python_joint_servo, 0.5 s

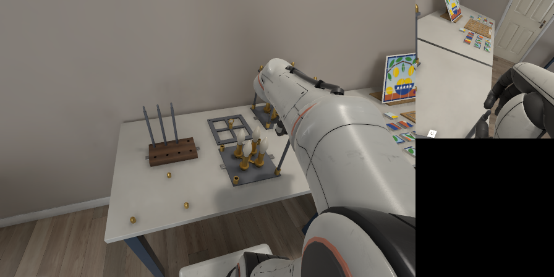R joints 21 -17 121 -64 74 80, 427 -281 1055, 20 -9 -98, -19 -98 5, 13, tips 25 42 154, 25 91 157, 8 62 105, -14 58 91, -31 57 82. Torso joints 424. Base. Head -14 43. Camera 21 135 1497, 71 -18 -68, -25 -97 0
arm.servo_j([0.365, -0.289, 2.117, -1.109, 1.291, 1.389])
arm.gripper.move(0.013)
arm.move_thumb(0.025, 0.042, 0.154)
arm.move_index(0.025, 0.091, 0.157)
arm.move_middle(0.008, 0.062, 0.105)
arm.move_ring(-0.014, 0.058, 0.091)
arm.move_little(-0.031, 0.057, 0.082)
torso.move(0.424)
base.move(0.000, 0.000, 0.000)
head.move(-0.250, 0.750)

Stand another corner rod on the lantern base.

arm.servo_j([0.260, -0.295, 1.991, -1.111, 1.409, 1.252])
arm.move_index(0.025, 0.091, 0.156)
arm.move_ring(-0.014, 0.057, 0.094)
arm.move_little(-0.030, 0.056, 0.084)
